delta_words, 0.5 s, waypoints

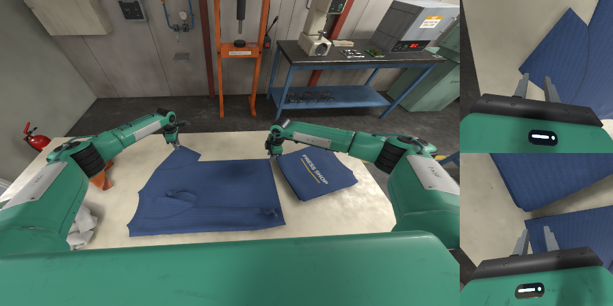R 218 658 494, 0 100 0, 4 0 -100, 32. L -306 675 585, 1 100 -1, 5 -1 -100, 32. Base. Head -3 52. Camera 1525, 0 79 62, 100 0 0

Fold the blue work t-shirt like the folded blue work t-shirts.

R left 6 down 43 away 9 tipaway 0 L right 3 down 36 away 15 tipaway 0 B500500500 E500500
